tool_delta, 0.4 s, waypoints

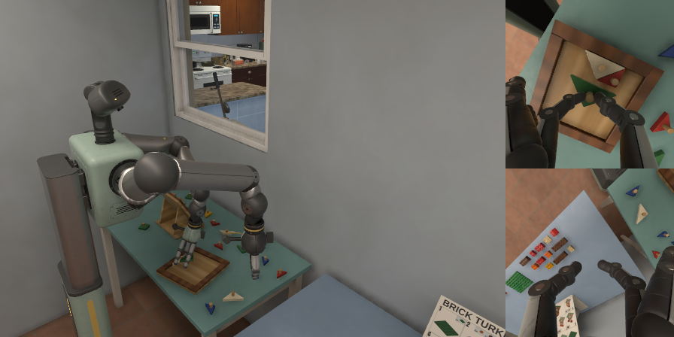R 9 747 908, 0 100 -1, -11 1 99, 24, tips 0 -21 145, 23 103 129, 0 20 147, -23 103 129. L -276 1010 1336, -21 98 -2, 25 7 97, 10, tips 0 15 145, 23 -95 135, 0 -13 147, -23 -95 136. Base. Camera 1091, 0 41 91, 100 -1 0

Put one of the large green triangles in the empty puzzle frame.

R500500500500500500501t500500500i500500500m500500500r500500500 L499501505497501498490t500498499i500500499m500503499r500497497 B500500500
